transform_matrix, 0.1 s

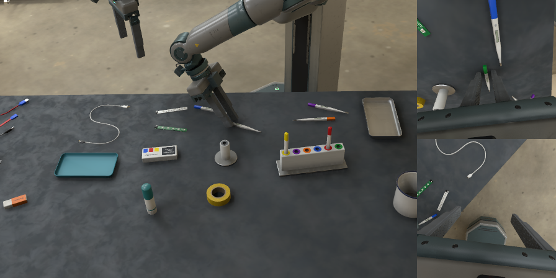R 684 91 164, 0 0 -100, 0 -100 0, 128. L 540 437 18, -27 43 -87, -85 -53 0, 25. Camera 1103 1466 1046, -31 -66 -68, -86 49 -9
right matrix: 1.000 0.000 -0.002 0.684 0.000 -1.000 -0.002 0.091 -0.002 0.002 -1.000 0.164; gripper: 0.128
left matrix: 0.455 -0.850 -0.265 0.540 -0.736 -0.526 0.425 0.437 -0.501 0.002 -0.865 0.018; gripper: 0.025

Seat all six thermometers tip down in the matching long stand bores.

right matrix: 1.000 -0.001 -0.001 0.684 -0.001 -1.000 -0.001 0.091 -0.001 0.001 -1.000 0.163
left matrix: 0.454 -0.850 -0.267 0.539 -0.737 -0.527 0.424 0.438 -0.501 0.004 -0.865 0.017; gripper: 0.000
